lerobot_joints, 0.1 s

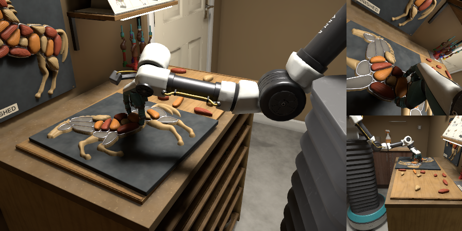R joints 26 1 74 -26 -74 47, 562 -309 53, -1 0 -100, 69 -72 -1, 39, tips 15 10 124, 16 85 126, 6 43 71, -10 40 63, -21 39 57. Torso joints 443. Base. Camera 325 439 471, 14 -87 -47, -99 -15 -1
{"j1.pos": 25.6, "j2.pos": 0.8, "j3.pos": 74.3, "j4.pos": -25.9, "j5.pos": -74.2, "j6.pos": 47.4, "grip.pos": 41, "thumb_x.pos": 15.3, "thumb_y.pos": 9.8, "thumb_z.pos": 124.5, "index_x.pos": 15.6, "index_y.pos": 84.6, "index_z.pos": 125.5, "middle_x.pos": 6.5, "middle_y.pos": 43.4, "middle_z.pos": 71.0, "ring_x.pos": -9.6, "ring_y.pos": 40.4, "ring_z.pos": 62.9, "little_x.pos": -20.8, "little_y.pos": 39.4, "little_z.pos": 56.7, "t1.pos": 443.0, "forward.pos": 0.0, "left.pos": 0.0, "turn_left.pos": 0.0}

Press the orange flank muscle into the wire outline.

{"j1.pos": 25.8, "j2.pos": 0.8, "j3.pos": 75.0, "j4.pos": -25.9, "j5.pos": -75.0, "j6.pos": 47.0, "grip.pos": 22, "thumb_x.pos": 16.2, "thumb_y.pos": 21.6, "thumb_z.pos": 123.4, "index_x.pos": 16.2, "index_y.pos": 72.7, "index_z.pos": 124.4, "middle_x.pos": 6.5, "middle_y.pos": 43.4, "middle_z.pos": 68.7, "ring_x.pos": -9.6, "ring_y.pos": 40.4, "ring_z.pos": 60.6, "little_x.pos": -20.8, "little_y.pos": 39.4, "little_z.pos": 54.7, "t1.pos": 443.0, "forward.pos": 0.0, "left.pos": 0.1, "turn_left.pos": 0.0}
